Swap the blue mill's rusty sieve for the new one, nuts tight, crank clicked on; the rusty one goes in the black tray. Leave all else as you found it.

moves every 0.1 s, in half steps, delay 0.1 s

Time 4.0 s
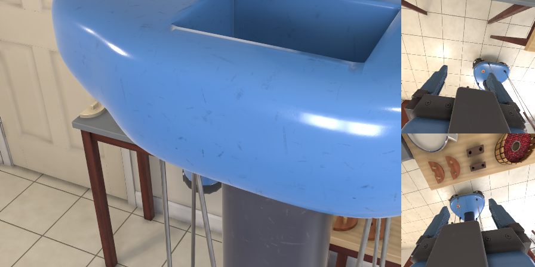C534 R620714506500600500587500451094e602680432 L497724558500600500587500451094e498682480

hold
L499498492
L499496479
L500490458
L502486432
L502484419503500501500
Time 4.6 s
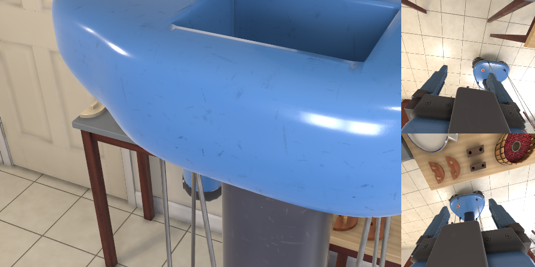C534 R620714506500600500587500451094e602679432 L497723551500600500587500451094e498684475

L503482416508500499500
L502486432508500499500
L500492456506500500500
L500496477
hold
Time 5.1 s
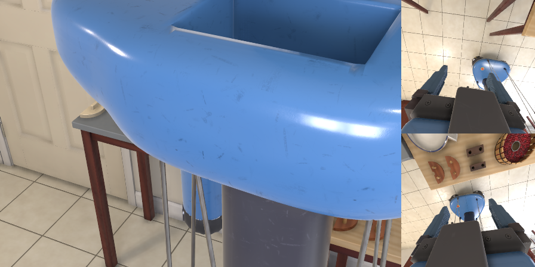C534 R620714506500600500587500451094e602679432 L497719534500600506587503451094e498688456

hold
hold
hold
B501502499
B503506498
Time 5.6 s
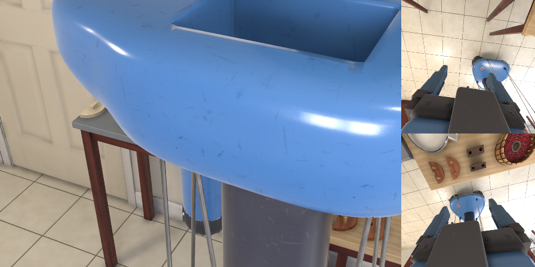C534 R620714506500600500587500451094e602679432 L497719533500600506587503451094e498688454

B506511496
B510517494
B514523492
B516528491
B519533489
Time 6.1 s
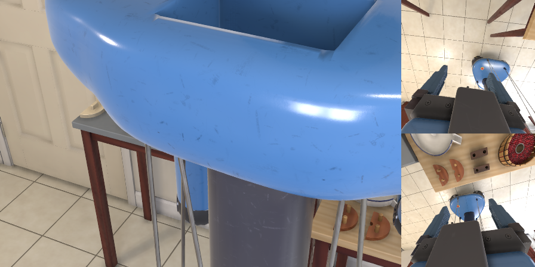C534 R617714513500600501586500449094e598680438 L495719543500600506586503449094e495688463

B522538487
B525542485
B527545484
B529549483
B531553481
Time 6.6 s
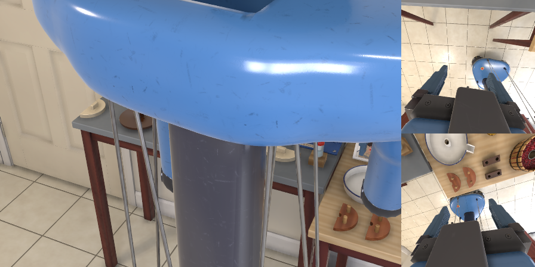C534 R610714531500600500583500444094e587679456 L490719568500600506583503445094e486688486

R499500503 B533556480
B534558480
B535559480
B536560479
B537561478
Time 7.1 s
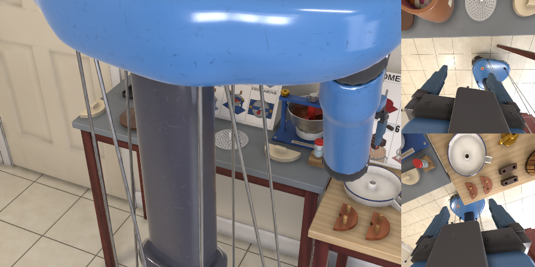C534 R603714555500600500579500439094e574679484 L485719599501600506579503439094e475688521

B537562478
B536561479
B536561479
B535559479
B534558479
